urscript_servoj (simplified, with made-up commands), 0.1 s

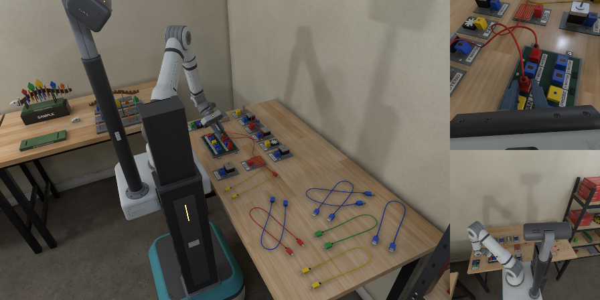R joints 39 43 123 -51 53 -15, 241 -326 47, -66 -26 -70, -38 93 1, 21. Torso joints 496. Base. Camera -989 101 910, 76 -27 -60, -38 -92 -7
servoj([0.6825, 0.7494, 2.1537, -0.8909, 0.9288, -0.2703])
rq_move(207)
set_torso([0.496])
set_base([0.000, 0.000, 0.0000])

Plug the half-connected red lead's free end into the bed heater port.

servoj([0.6806, 0.7358, 2.1549, -0.8810, 0.9345, -0.2828])
